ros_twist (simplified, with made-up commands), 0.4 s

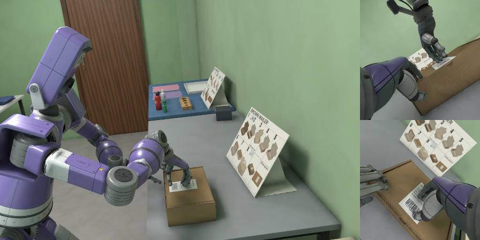R 516 20 105, -16 -4 -99, 95 25 -17, 39, tips 15 20 124, 21 73 125, 4 74 125, -12 74 122. L 460 123 79, 67 -6 -74, -74 6 -67, 40, tips 14 -19 125, 21 -74 126, 4 -74 125, -13 -75 122. Base. Camera 489 -1153 779, 5 94 -33, 99 -9 -9

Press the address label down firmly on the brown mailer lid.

right_twist: {linear: {x: 0.000, y: 0.000, z: -0.006}, angular: {x: 0.00, y: 0.00, z: 0.00}}
right_gripper: {position: 0.039}
right_thumb: {thumb_x: 0.000, thumb_y: 0.000, thumb_z: 0.000}
right_index: {index_x: 0.000, index_y: 0.000, index_z: 0.000}
right_middle: {middle_x: 0.000, middle_y: 0.000, middle_z: 0.000}
right_ring: {ring_x: 0.000, ring_y: 0.000, ring_z: 0.000}
left_twist: {linear: {x: 0.000, y: 0.000, z: -0.011}, angular: {x: 0.00, y: 0.00, z: 0.00}}
left_gripper: {position: 0.040}
left_thumb: {thumb_x: 0.000, thumb_y: 0.000, thumb_z: 0.000}
left_index: {index_x: 0.000, index_y: 0.000, index_z: 0.000}
left_middle: {middle_x: 0.000, middle_y: 0.000, middle_z: 0.000}
left_ring: {ring_x: 0.000, ring_y: 0.000, ring_z: 0.000}
cmd_vel: {linear: {x: 0.000, y: 0.000}, angular: {z: 0.000}}
